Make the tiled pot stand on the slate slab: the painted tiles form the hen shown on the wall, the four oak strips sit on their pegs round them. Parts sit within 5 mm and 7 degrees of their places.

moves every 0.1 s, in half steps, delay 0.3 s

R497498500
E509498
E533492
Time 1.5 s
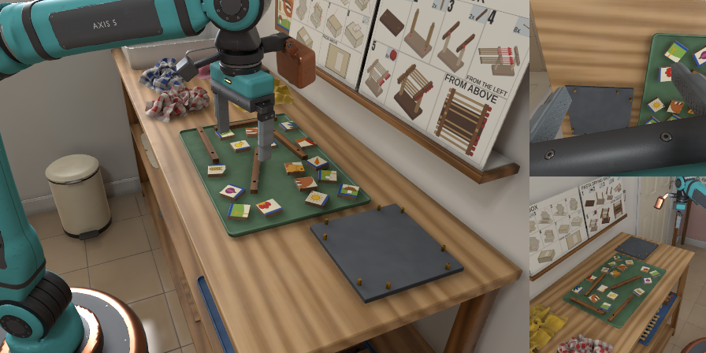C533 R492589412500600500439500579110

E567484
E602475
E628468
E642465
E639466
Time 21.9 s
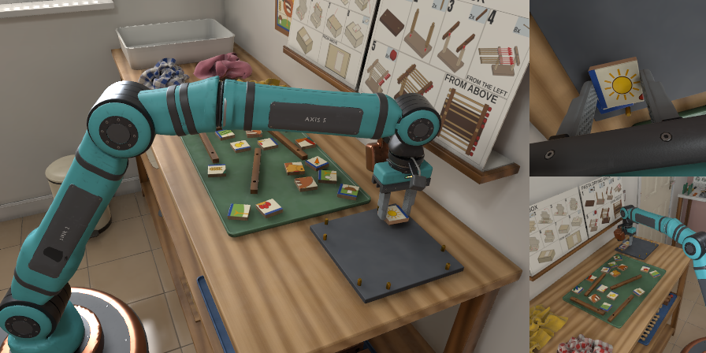C533 R574651441500600500404500471048

hold
hold
hold
R498510499
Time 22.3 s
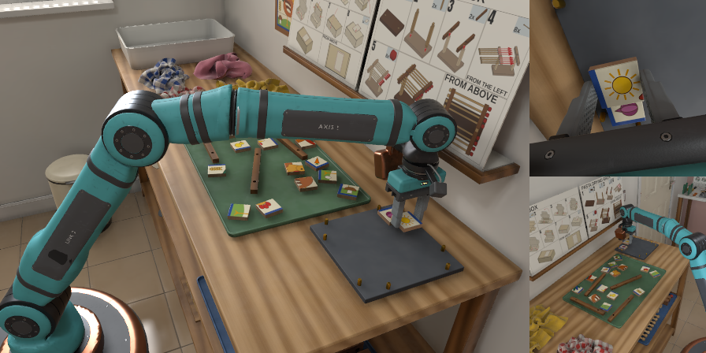C533 R579652438500600500407500464048

R498520499
R497526501
R497522503
R494514504
R497506503
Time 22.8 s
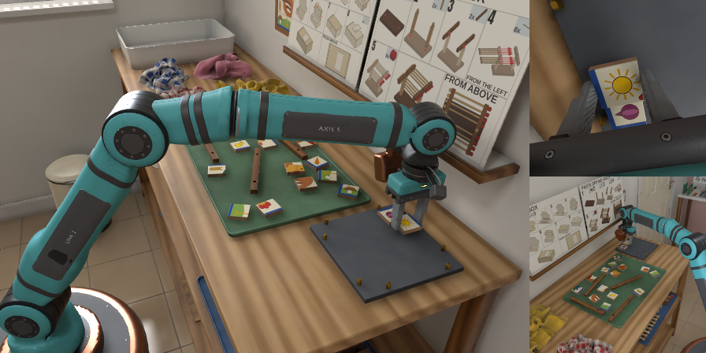C533 R579655438500600500407500464048

R497500501
R498498499501500498504
hold
hold
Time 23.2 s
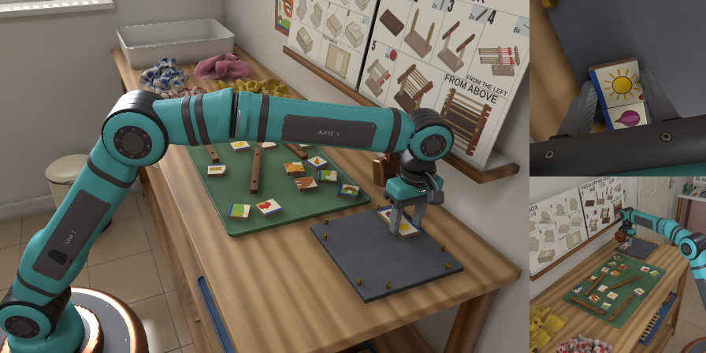C533 R579657438500600500407500464048

R497496501500500500500
hold
hold
hold
hold
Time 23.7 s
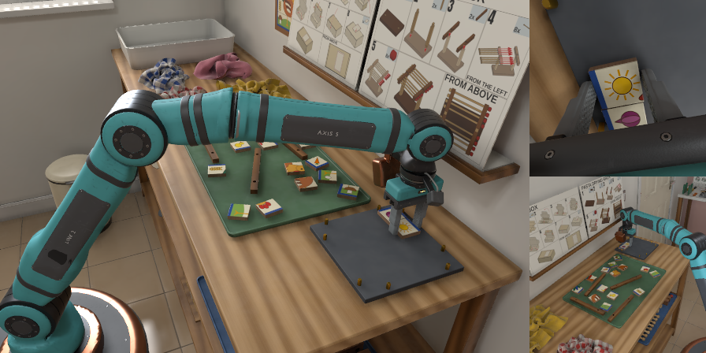C533 R579657438500600500407500464052

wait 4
R497478501
R497462503
R489456517
R478462539500500500504
R461476579
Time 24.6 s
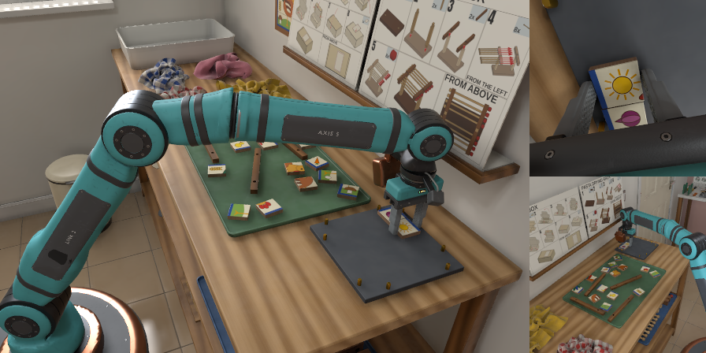C533 R579657438500600500407500464052

R445486618500498500500
R433492645
R425494658
R424496659500498500500
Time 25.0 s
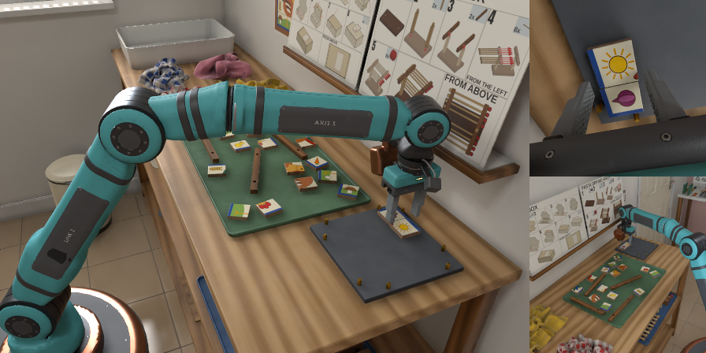C533 R575651445500600500407500464056

R423496661
R423498661
R422496660502498501500
R424498659
